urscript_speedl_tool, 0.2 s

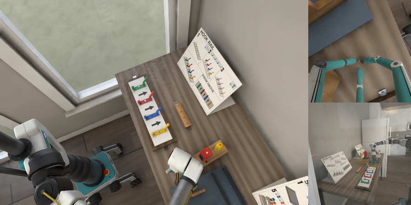R 25 1147 142, 0 100 0, -79 0 61, 22, tips 0 -17 200, 15 9 199, -14 9 199. Base. Camera 1176, -8 90 42, 100 9 0

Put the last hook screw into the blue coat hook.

speedl(in_tool([-0.001, 0.001, 0.042, 0.00, 0.00, 0.00]), a=5)
rq_move(223)
set_thumb([0.000, 0.000, 0.000])
set_index([0.000, 0.000, 0.000])
set_middle([0.000, 0.000, 0.000])
set_base([0.000, 0.000, 0.00])
